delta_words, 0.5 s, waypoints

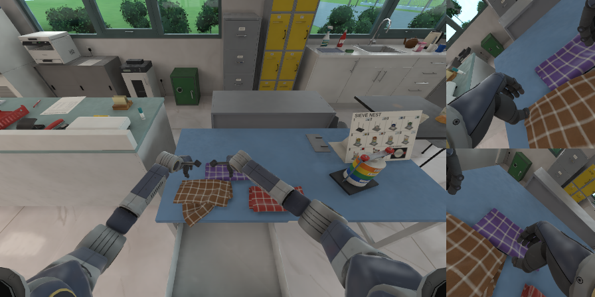R 36 665 514, -4 100 0, -7 -1 100, 34, tips 14 22 124, 21 71 125, 4 72 126, -13 72 122, -28 74 109. L -175 666 512, 4 100 0, -6 0 -100, 34, tips 15 -23 124, 21 -72 125, 4 -71 125, -13 -72 122, -27 -74 109. Base. Head 0 44. Camera 1562, 0 70 72, 100 0 0

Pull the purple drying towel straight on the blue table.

R right 67 up 17 away 61 tipaway 1 cw 2 tipright 1 open 7t501496500i500504500m500503500r500503500l500503500 L right 57 up 18 away 55 tipaway 1 ccw 3 tipleft 1 open 8t500503500i500497500m500497500r500496500l500497500 B500500500
